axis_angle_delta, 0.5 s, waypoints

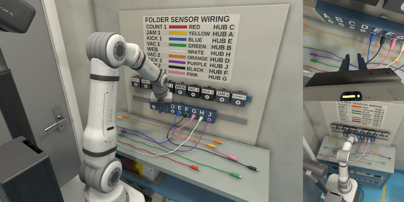R 555 62 174, 33 11 -94, 43 -90 5, 24. Base. Camera -228 -434 671, 73 53 -43, 58 -82 -3

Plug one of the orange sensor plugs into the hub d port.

position: -6.9 12.8 -1.6; rotation: -0.09 -0.07 0.99 24.1
base: 0.0 0.0 0.0
